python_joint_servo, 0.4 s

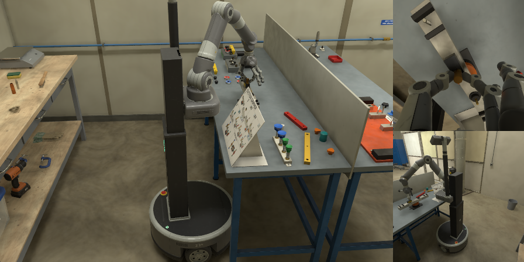R joints -44 27 0 104 -18 57 67, 450 366 166, 2 -2 -100, 80 -60 3, 14, tips 0 -21 175, 30 95 176, 0 16 177, -30 96 176. Torso joints 808. Base. Camera -217 -1758 1078, 12 85 -51, 99 -15 -1
arm.servo_j([-0.772, 0.473, -0.002, 1.811, -0.309, 1.002, 1.177])
arm.gripper.move(0.014)
arm.move_thumb(0.000, -0.021, 0.175)
arm.move_index(0.030, 0.095, 0.176)
arm.move_middle(0.000, 0.016, 0.177)
arm.move_ring(-0.030, 0.096, 0.176)
torso.move(0.808)
base.move(0.000, 0.000, 0.000)

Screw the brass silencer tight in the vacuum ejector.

arm.servo_j([-0.919, 0.495, -0.192, 1.787, -0.197, 1.044, 1.938])
arm.gripper.move(0.000)
arm.move_thumb(0.000, -0.011, 0.171)
arm.move_middle(0.000, 0.002, 0.171)
arm.move_ring(-0.030, 0.095, 0.176)
